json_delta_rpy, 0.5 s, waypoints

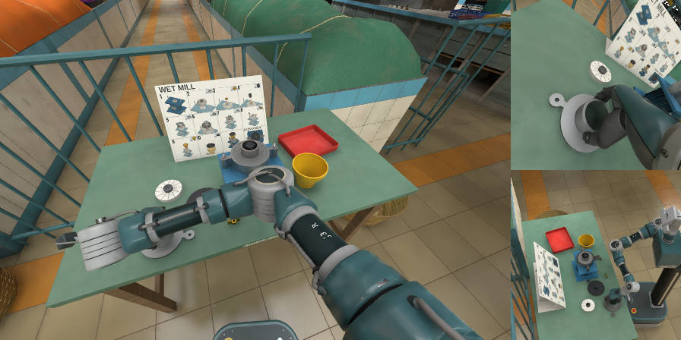R 384 270 38, 0 1 -100, 100 -1 0, 64, tips 15 10 124, 24 89 126, 7 90 125, -10 43 56, -22 42 50. Base. Head -3 47. Camera 132 -4 571, 67 -4 -74, -6 -100 0

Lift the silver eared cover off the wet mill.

{"arm": {"position": {"x": 0.0, "y": 0.0, "z": 2.0}, "rotation": {"roll": -0.3, "pitch": 0.4, "yaw": 0.1}, "grip": 0.70, "thumb": {"thumb_x": 0.0, "thumb_y": -1.3, "thumb_z": 0.1}, "index": {"index_x": -0.2, "index_y": 1.2, "index_z": 0.0}, "middle": {"middle_x": 0.0, "middle_y": 1.2, "middle_z": 0.0}, "ring": {"ring_x": -0.5, "ring_y": -0.5, "ring_z": 0.6}, "little": {"little_x": 0.4, "little_y": 0.0, "little_z": -0.1}}, "base": {"forward": -0.2, "left": 0.0, "turn_left": 0.0}, "head": {"pan": -0.1, "tilt": 0.0}}
